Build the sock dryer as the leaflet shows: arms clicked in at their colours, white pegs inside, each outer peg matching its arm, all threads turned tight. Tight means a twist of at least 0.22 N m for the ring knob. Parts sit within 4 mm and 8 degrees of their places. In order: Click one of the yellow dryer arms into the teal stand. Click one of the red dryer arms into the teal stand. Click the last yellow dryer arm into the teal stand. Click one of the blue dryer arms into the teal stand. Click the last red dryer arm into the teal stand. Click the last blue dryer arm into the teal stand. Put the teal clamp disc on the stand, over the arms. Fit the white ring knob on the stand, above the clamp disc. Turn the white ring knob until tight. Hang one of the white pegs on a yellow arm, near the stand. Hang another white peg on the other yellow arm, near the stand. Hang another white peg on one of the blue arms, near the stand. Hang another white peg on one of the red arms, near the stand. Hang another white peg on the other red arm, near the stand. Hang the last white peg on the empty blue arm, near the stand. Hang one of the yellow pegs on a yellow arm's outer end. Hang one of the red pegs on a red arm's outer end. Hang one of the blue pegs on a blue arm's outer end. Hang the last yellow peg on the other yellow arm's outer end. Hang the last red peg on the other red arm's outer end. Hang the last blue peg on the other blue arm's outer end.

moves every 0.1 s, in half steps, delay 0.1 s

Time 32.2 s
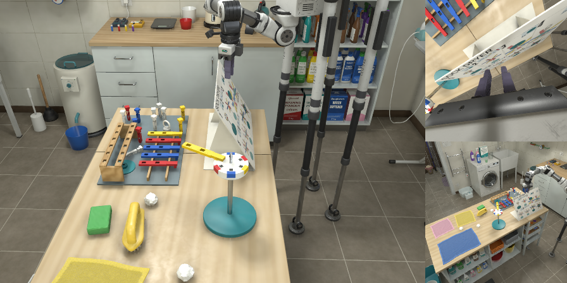C535 R517646568500600501535500594023e506603656

hold
R500488500
R498472500500500500509
R488452499
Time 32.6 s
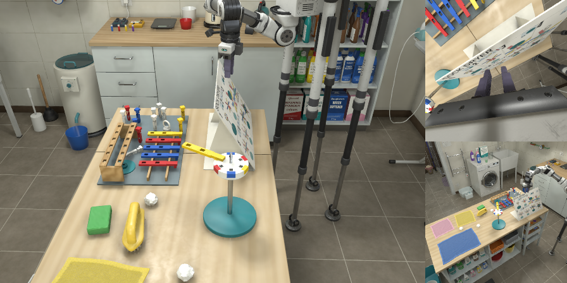C535 R516644568500600501535499594023e507603656

R474444497500498500500
R443468494500494500500
R417506491500490500500
R415546491500488500500
